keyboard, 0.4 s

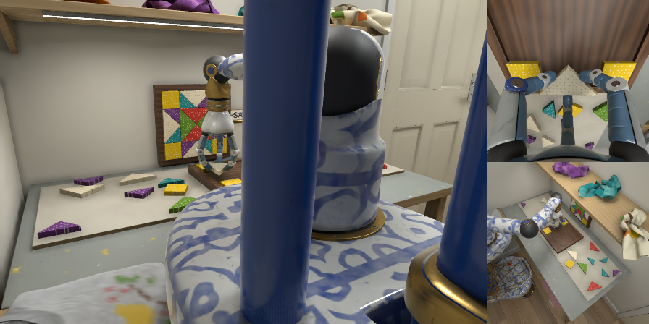R -65 272 871, 0 100 0, -1 0 -100, 42, tips 0 -29 147, 25 14 146, -26 14 146. Base. Camera 339, 0 29 96, 100 -2 0

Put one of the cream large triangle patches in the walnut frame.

> d1 f2 w1 x15
